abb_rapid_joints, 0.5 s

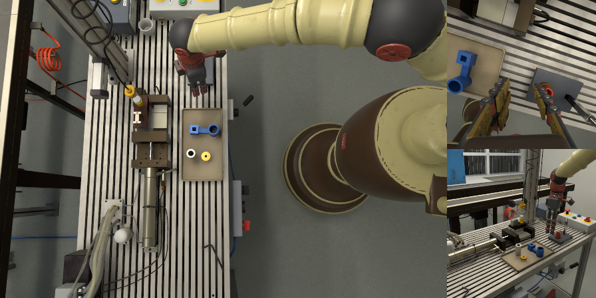R joints 7 38 20 68 0 54 -36, 743 -85 95, 1 0 -100, 48 -88 1, 43. Torso joints 246. Camera 610 251 985, 2 -15 -99, -99 -14 0
MoveAbsJ [6.9,37.7,19.6,67.9,0.1,53.9,-35.7], vmax, fine, tool0;
g_MoveTo 42.8;
Set_torso [246.1];

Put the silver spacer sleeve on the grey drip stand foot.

MoveAbsJ [-3.8,35.4,19.8,69.5,-0.1,54.9,-21.0], vmax, fine, tool0;
g_MoveTo 43.1;
